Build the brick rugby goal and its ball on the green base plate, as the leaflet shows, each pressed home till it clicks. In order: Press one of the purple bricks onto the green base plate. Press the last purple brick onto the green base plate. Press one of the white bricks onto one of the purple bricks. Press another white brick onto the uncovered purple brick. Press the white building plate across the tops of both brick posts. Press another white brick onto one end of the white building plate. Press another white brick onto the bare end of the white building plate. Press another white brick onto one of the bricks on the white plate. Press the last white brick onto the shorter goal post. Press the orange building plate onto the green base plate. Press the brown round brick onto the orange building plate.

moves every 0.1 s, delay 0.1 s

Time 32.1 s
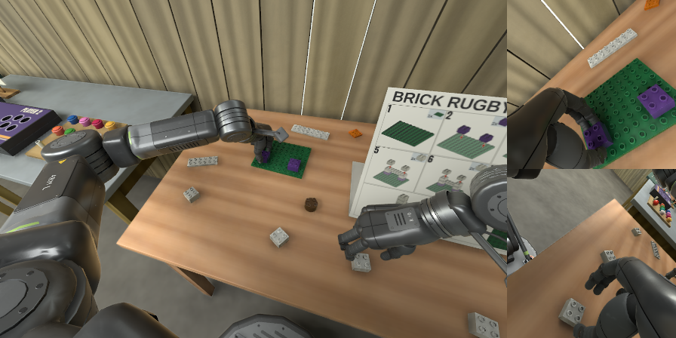C550 R546611288499600500401499515049t515515624i524578625m506579625r490540566l478539559e621564229 L498618368502600500459501409027t516474625i523432626m506432625r490457556l478458551e410571325

L500503499t501487497
L500504499t502478493i499510497m500511496r500500501l501500501
L500507499t503465486i498517495m500517493
L500509499t505459481i497520493m499520491l500500501
L500511499i497520493m499520491r500500499
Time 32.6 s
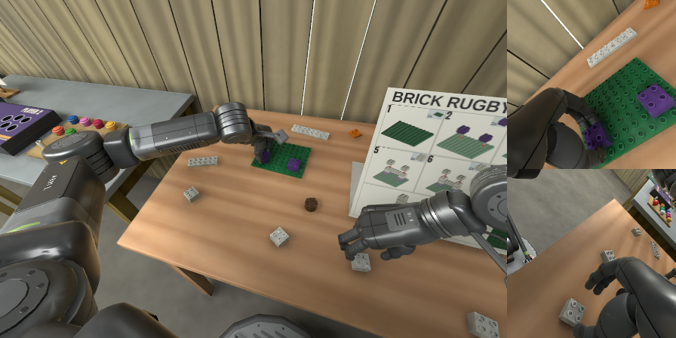C550 R546611289499600500401499515049t515515624i524578625m506579625r490540566l478539559e621564230 L498620368502600500459501409025t515473624i524433625m506433625r490457557l479458552e410572326

L500511499l500500499
Lt505460481
hold
hold
R500507501 L499505499
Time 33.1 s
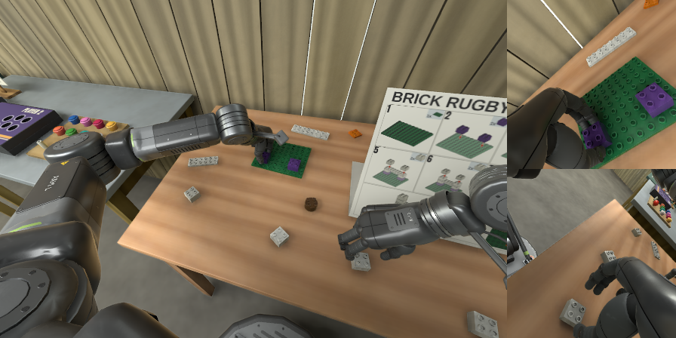C549 R546611289499600500401499515049t515515624i524578625m506579625r490540566l478539559e621565230 L498620368502600500459501409025t515473624i523433625m506433625r490457556l478458551e410572326

R500515501500501499500e499503500 L499500499t504468488i499515495m500515494
R500521500e499505500 L499499499t501489498i500506499m500506499
R500520499t500503500i500497500m500497500 Lt500501500i500499500m500499500
R500517498500501500500t500505500
R500511499t501519497i499491499m500491498r500500498l501501498 Lt500501500i499498500m500498500
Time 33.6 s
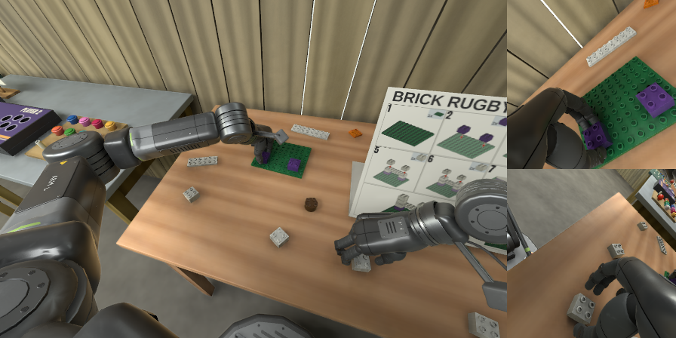C550 R546619288500600500401500516047t515516624i524577626m506578625r490540566l478539559e621567229 L498620367502600500459501409028t515475624i524431625m506432625r490457556l478458551e410572325

R500506499t500502500i500498500m500498500r500500501l501500500 L500499499t500502500i499498500m500498500
Rr500500501 Lt500507500i500494500m500495500r500501502l500501501
Rt499492501i500503500l500500501 Lt500508500i500493500m500493500r500503503
Rt500500501i500497500m500498500 Lt500505500i501495500r500502506l500501504
Rt500504500i500495500m500495500 Lt500501500m500497500r500501504l500501503
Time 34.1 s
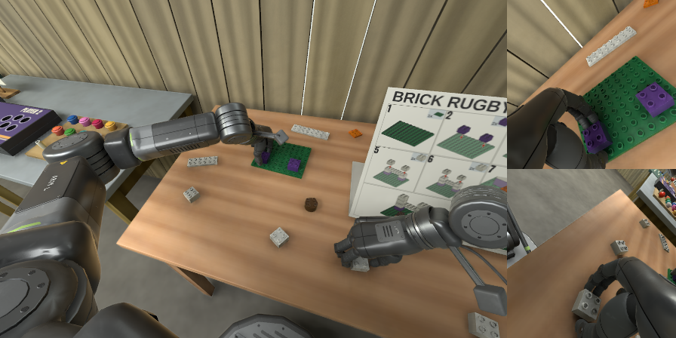C550 R546622288500600500401500517040t515519624i524574625m506575625r490540566l479539559e620568229 L498620367502600500459500409041t515481624i523425625m506425625r490459558l478459552e410572325

Rt500505500 Lt500499500i501501500r500500503l501501506
Rt500505500i500495500m500495500 Li500502500r500500502
Rt500504500m500496500 Lt500499500r500500502l501501504
Rt500505499i500497499m500497499 Lr500500502l500500502
Rt502521494i499490497m499491496r500500498l500500498 Lr500500502
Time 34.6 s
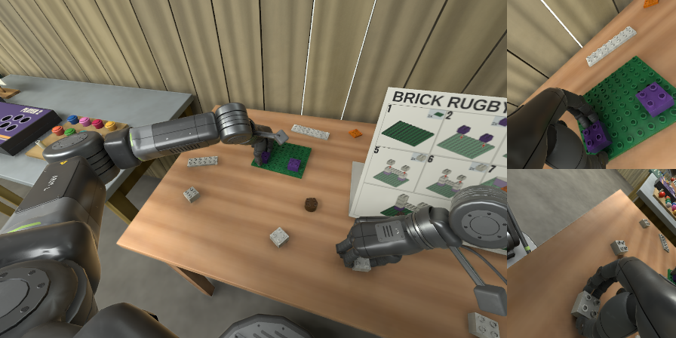C550 R546621288500600500401500517029t515524625i524568625m506568625r490540566l479539559e620568229 L498620367502600500459500409041t515481624i524426625m506424625r490460563l479461559e410572325

Rt504534486i498484494m499485493r500500497 Lr500500502l500500501
Rt504535486i498483495m499484494l501500497 L500497499t500504500i500496500m500496500r500500502
Ri498482494m500483493r500500497 L499489500m500495500
Rt503533487m500483494r500500497l501501497 L496480504t500504500m500497500
Rt503530488i498483495m499484494 L486476515500499500500m500501500e494486500
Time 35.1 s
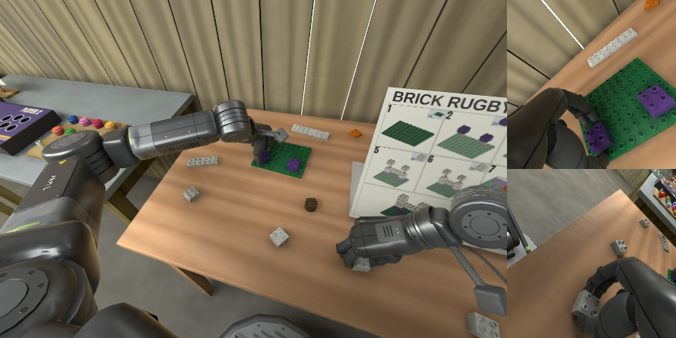C550 R546621288500600500401500517025t515527624i524567625m507568625r490540562l479539556e620568229 L497616368502600500459501409048t515484624i524422625m506420625r490460566l479461560e409571325

Rt502526491i498486496m499487495r500500497l500500498 L476479527500498501500m500501500
Rt502521493i498489497m499490496l500500498 L468484537500497501500m500501500
R500498499t501517495i498491498m500492497r500501497l500500498 L465490541500497500500
R500494499t501514497i499492499m499493498l500501498 L463493542500496500500
R500489499500501500500t501512497i499493498m499494498r500501498l500501498 L463494542501496501500
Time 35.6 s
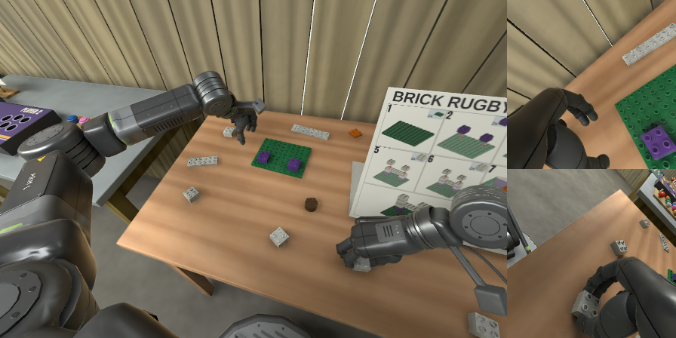C550 R546621288500600500401500517027t515526624i524568625m507568625r490541558l479540553e621568229 L482609386501600499463500407049t515485624i524422625m506421625r490460566l479461560e404566324

R500484501500506500500t501513497r500501498 L466495539501497501500
R499482503500511500500i499493498l500501499 L469497535501498501500
R496481510500515500500t501517495i499491498m500492497r499501499 L478502525501498500500e502497502
R493482517500518500500t502522493i499489497m500490496r499501499 L486506515
R490486523500520500500t502523493i498488497m500489496 L494505507
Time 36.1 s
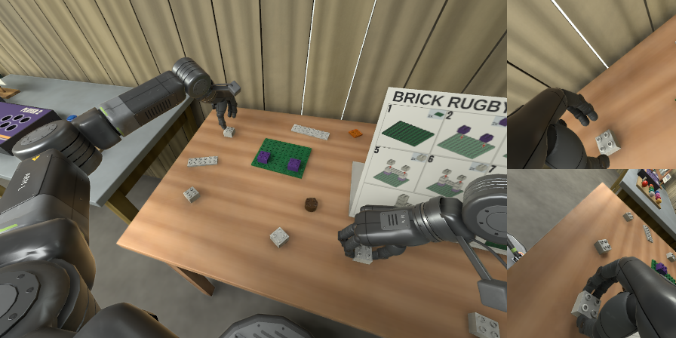C550 R545613292500600500407501536026t515526624i524567625m506568625r490542556l478542551e621564230 L469610402500600500467500406049t515485624i524422625m506421625r490460566l479461560e404564324

R489490527500521500500t502524492i498487496m500488496
R489493529501521500500e491493521
R489495530501521500500e490493522
R489497529501521500500
R488498529500521500500
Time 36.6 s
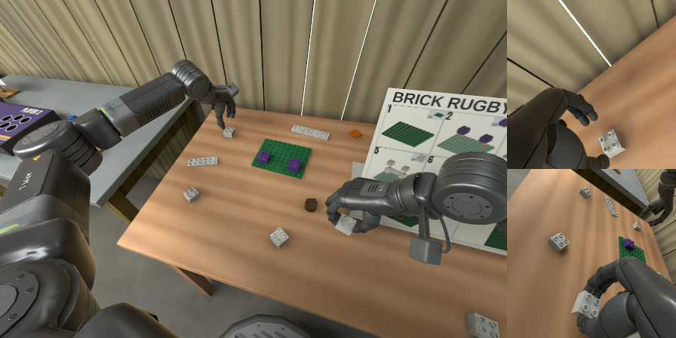C550 R539610308501600500426501567026t515526624i523567625m507568625r490542556l478542551e616561241 L469611403500600500467500406049t515485624i524422625m506421625r490460566l479461560e405565324

R488497529500520500500t502522493i499488497m499489496r500501500
R488498530501521500500
R489498530501521500500t502520494i499489497m499490497
R489498529501521500500
R489497529501521500500t502518495i498490497m500491497
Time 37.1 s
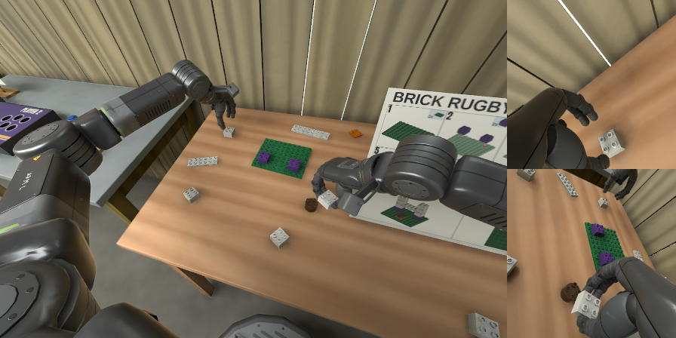C550 R533609323500600499455501589026t515526624i524567625m506568625r490543556l478542551e607561254 L469611403500600500467500406049t515485624i524422625m506421625r490460566l479461560e405565324

R488497529501521500500
R488497530500521500500t501517496i499491498e473497526
R488498530500520500500m499492497e472496525
R489498530501520500500
R489498529501521500500t502516496
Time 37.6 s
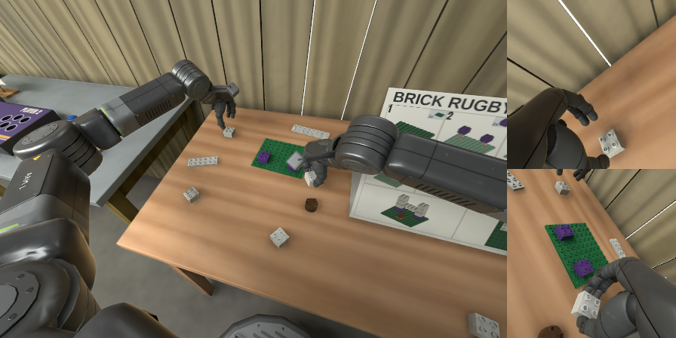C550 R527608339500600499490501599027t515526624i524567625m506568625r490543556l478542551e594560267 L469611403500600500467500406049t515485624i524422625m506421625r490460566l479461560e405565323

R489498529501521500500t502515496i499492498m500493498
R488498528501521500500t501514496i499493498
R489500526501521500500m500494498
R491501524500520500500t501513497
R493504519500517500500t501516496i499492498m499493498
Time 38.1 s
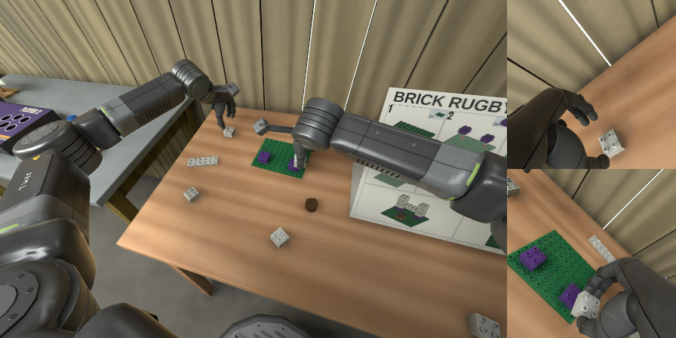C550 R522609354500600499526501596027t515525624i524567625m506568625r490543556l478542551e576561277 L469611403500600500467500406049t515485624i524422625m506421625r490460566l479461560e405565323

R494506514501514499500t502519495i498491498m499491497
R497508507501508499500e482501505
R500507502501503500500m500491497e493501502
R501504499i499490497
Rt501518495m500492497
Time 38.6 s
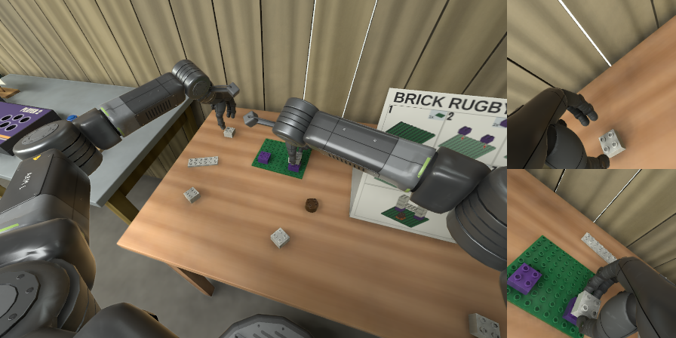C550 R521612358500600500539500592027t515526624i523567626m506567625r490543556l478542551e569561279 L469611403500600500467500406049t515485624i524422625m506421625r490460566l479461560e405565323

hold
hold
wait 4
R501498498
hold
R501499498500501500500
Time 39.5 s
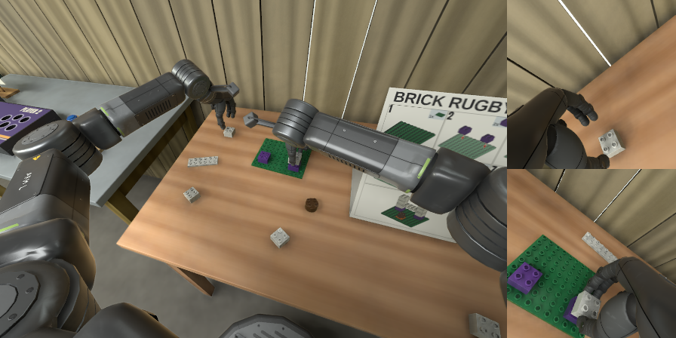C550 R521612358500600500539500592026t515526624i523567625m506567625r490543556l478542551e569561279 L469611403500600500467500406049t515485624i524422625m506421625r490460566l479461560e405565323

R500499499
hold
R500499499
R501501498500501500500
R501502498501502500500
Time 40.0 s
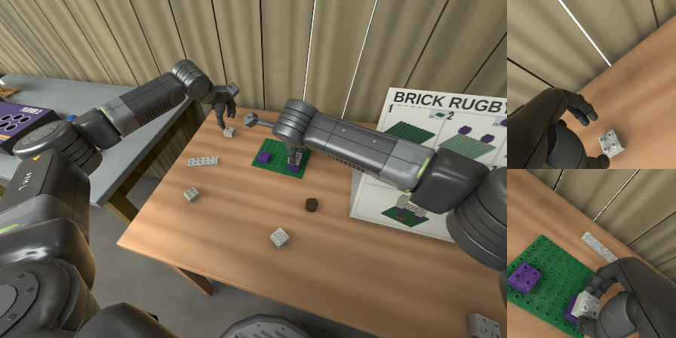C550 R521613358500600500540500592026t515526624i523567625m506567625r490543556l478542551e569562279 L469611403500600500467500406049t515485624i524422625m506421625r490460566l479461560e405565323

R501502499
R500501499500501500500
R500501499
R500501498
R501502498
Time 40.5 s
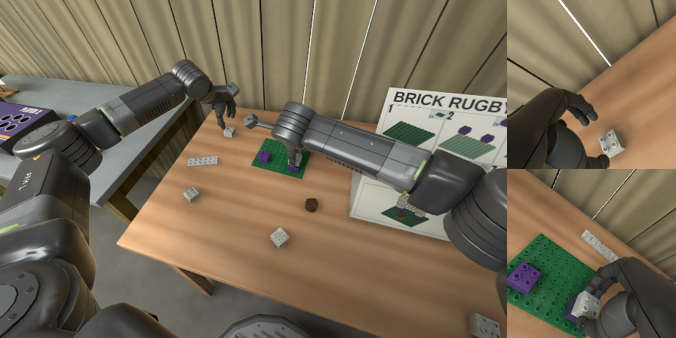C550 R521614358500600500542500591026t515526624i523567625m506567625r490543556l478542551e568562279 L469611403500600500467500406049t515485624i524422625m506421625r490460566l479461560e405565323

R501502499
R501503499t502523493i499489497m500489496
R501506499t504535486i498483494m499484493
R501508499t505540482i498480493m499481492 L500499499
R501511499t505540482i498479493
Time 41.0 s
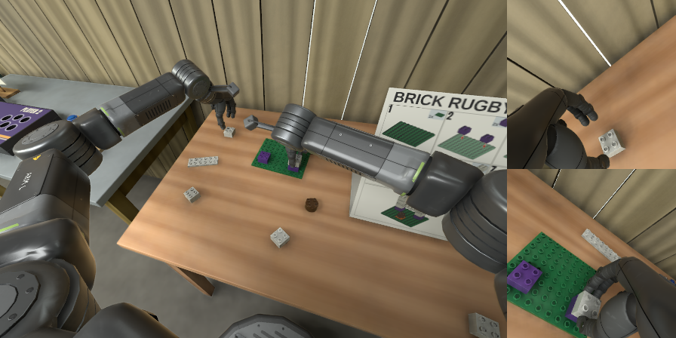C550 R521615358500600501542499591025t515526624i523566625m506567624r490543556l478542551e568563280 L469611403500600501467501406049t515485624i524422625m506421625r490460566l479461560e405565324

R501511499
R501511498
hold
hold
R501504499 L501507500
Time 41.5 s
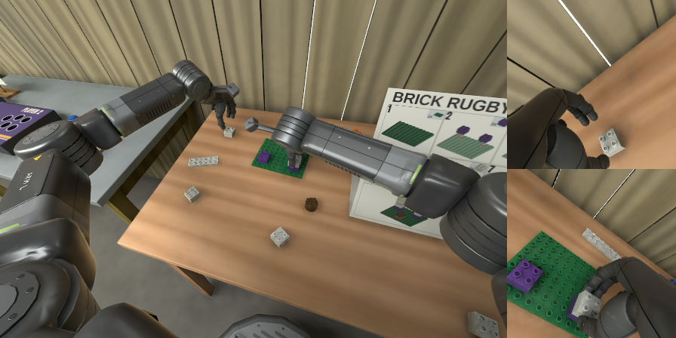C550 R521616359500600501542499591025t515527624i525566625m506567624r490543556l478542551e568564280 L469611404500600501467501406049t515485624i524422625m506421625r490460566l479461560e405565325

R501499499t503531488i497484495m500485494 L501515500
R501499499t501511498i499494499m500495499 L501520499
Rt500499500i500501500m499500500 L501518498t500497500i500503500m500502500
Rt500499500m499501500 L501515497t500495500i500502500
Rt500499500i500502500m500502500 L501511498500501500500t501482497i499508499m500508498r500500498l500500498
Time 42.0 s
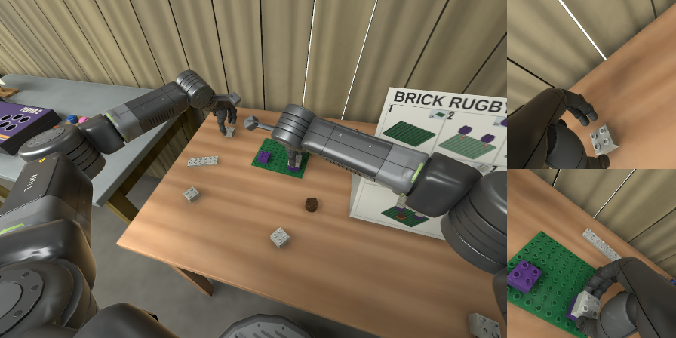C550 R521615358500600500542500591027t515525624i524567625m506568625r490543556l478542551e568563279 L469618403500600500467500406048t515485624i524422625m506421625r490460566l479461560e405567323

R500499498t500499500i500502500m500502500 Lt500499500i500501500m500501500r499500500l501500500
Rt500494500i500506500m500506500r500499501l500499501 Lt501487498i500508499m500507499r500500499l500500499
Ri500506500m500506500r500500503l500500503 Lt500508501i501498500m500498501r500500501l500500501
Rt500496500i499504500m500504500r500498506l500499503 Lt500499501i500504501m500503501
Rt500499500m501500500r500499503l501498506 Lt499505501i500498501m500503501
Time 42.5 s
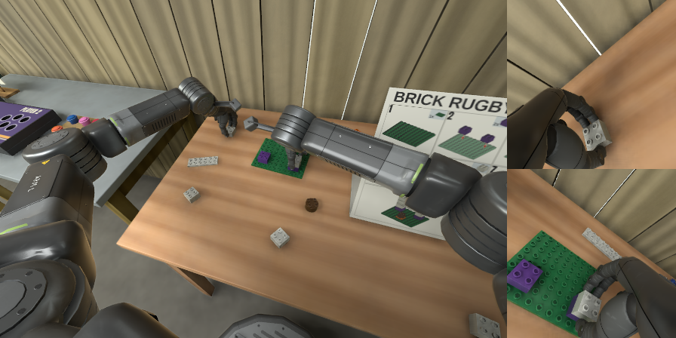C550 R521615358500600500542500591038t515520624i525573625m506573625r490542557l478541552e568564279 L469622403500600500466500406030t516473623i524429625m506428624r490460565l479461559e405568323

Rt500501500r500497504
Rm500499500r500499505l500500503 Lt500502500m500505500
Rl500500502 Lt501492499i500506499m500503499
Rr500500502 Lt502475493i499515496m500509496r500499498l501500498
Rr500500501 Lt500496500i500506500m500502500r500500501l501500500
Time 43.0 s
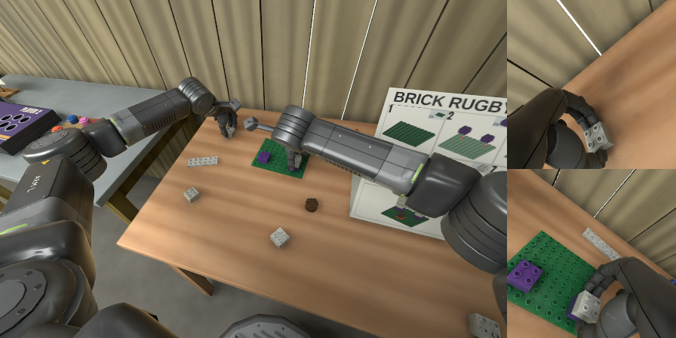C550 R521615358500600500542500591040t515519624i524574625m506574625r490540565l478540558e568564279 L469621403500600500466500406030t515476624i524430625m506432625r490460566l478461559e405568323

Rl501500501 Lt500489498i499505499m500508498r500500499l500500499
Lt502475492i498512497m499515495r500500498l500499498
Lt504463484i498517494m499519491l500500497
R501495499t500495500i500504500m500505500 Lt504468487i498514495m499516493r500500497l501499497
R501487499 Lt503470489i499515496m500517494r500500497l501499498
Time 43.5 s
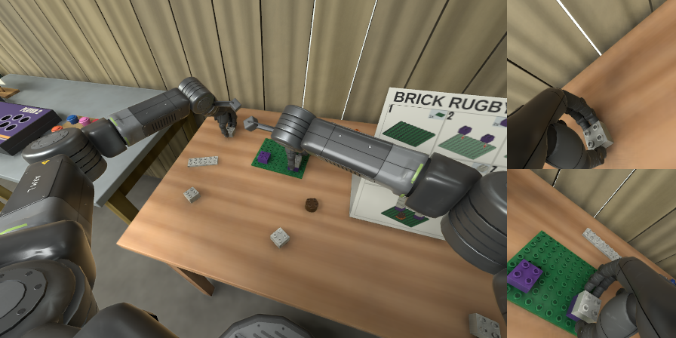C550 R521615358500600500542500591040t515519624i524574625m506574625r490540566l479539559e568563279 L469621403500600500466500406025t515473624i523432625m506433625r490460563l479461557e405568323

R502478496i500504500 Lt502473491i499514496m500516494l501499498
R503471492e506483500 Lt501476492i499512497m500513495r500500497l500500498
R507472482 Lt501481495i499509498m499511497l500500498
R511476471 Lt500486497i499506499m499508498r500499497l500500498
R515485461 L501493498t500490498i499504499m499507498l500499498
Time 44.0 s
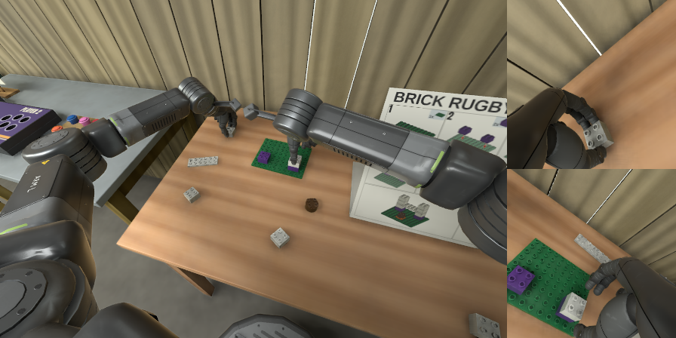C550 R523604353500600501542499591049t515515624i524579625m506579625r490540566l479539559e575557278 L469621403500600500466500406026t515474624i524432625m506433626r490460559l479460553e406568323

R517492457 L502483497t500492498i499503499m500505498r500499498
R518499456500498500500 L507474491t500494498i500502499m500504498r499499499
R518502455499495500500e534501481 L517471479500501500500t500493498m500505498
R518502455499489500500e537500477 L528475467500502500500t501488497i500504499m500507497
R518502455499484500500e539500472 L535483458500503500500t501481495i499508498m500510496
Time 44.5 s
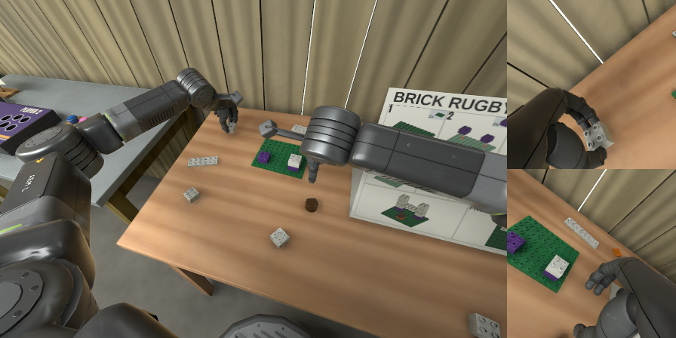C550 R530602334500600501539499592049t515515624i524579625m506579625r490540566l479539559e589557270 L472613399500600500466500406028t515476624i524432625m506433625r490458557l479459552e405566323

R518503455499480500500 L538491455500503501500t502471491i498513497m499515494r500499500
R518502455499479500500 L539494454500503500500t503469490m499516494
R519502456499479500500 L538497455t503470490r500499499e512501507
R521502457500479500500 L535499458499502500500t502474491m499515494
R523502459500480500500 L527504467t501478493i499510497m499512495l500499499
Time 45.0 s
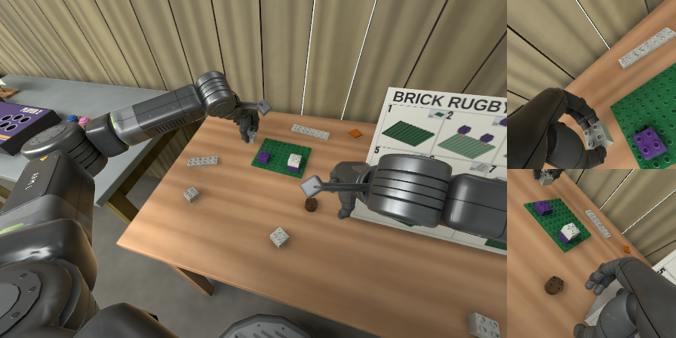C550 R539603310500600500503500600049t515515624i524579625m506579625r490540566l479539559e612558248 L492608375500600501461501408026t515474624i523433625m506433625r490457557l478459552e408566326

R526502460499480500500 L517511478t501483495i500508498m500510496
R528502463499480500500e529495440 L508511489500501500500t501486496i500506498m500508497
R531502465500479500500 L503506496t500487497i500505499
R533501466500479500500 Lt500488497i499504499m500507498
R535502467499479500500 L500499499t501486497i499505499m500509497
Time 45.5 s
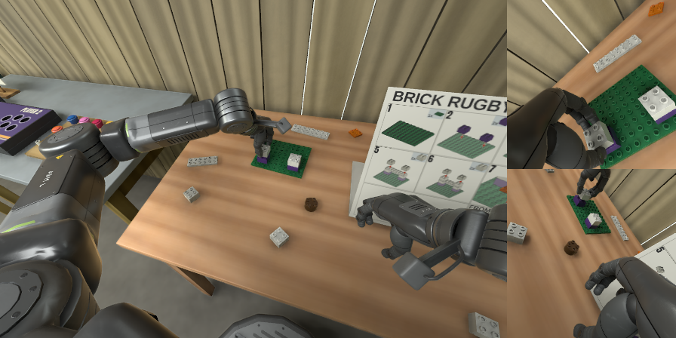C550 R553604291501600501468499595049t515515624i524579625m506579625r490540566l479539559e625557217 L498612367500600500460500408027t515475624i524433625m506433625r490457556l478458551e411568326

R536502469499479500500 Lt501484496i499506499
R536502470500479500500 Lt501483496
R536502470500479500500
R535502469500479500500 Lt501484496
R535502469499479500500 Lt501486497
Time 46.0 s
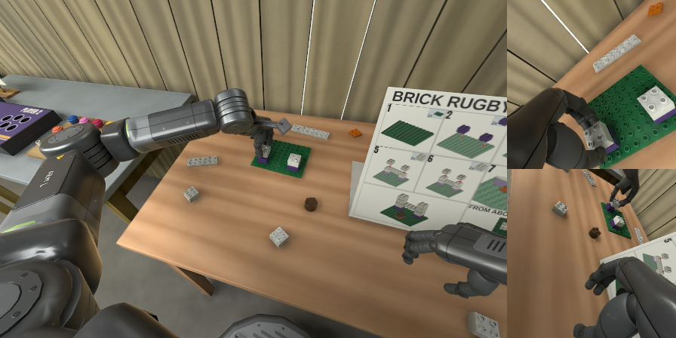C550 R571606275500600500436500577049t515515624i524579625m506579625r490540566l479539559e626555188 L498612368500600500460500408027t515474624i524432626m507433625r490457556l478458551e411568327

R534502470499479500500 Lt501487497i500505499m499508497
R532503472500479500500 Lt500488497
R527504476500481500500
R520506481500486500500
R513507488500492499500 Li499504499
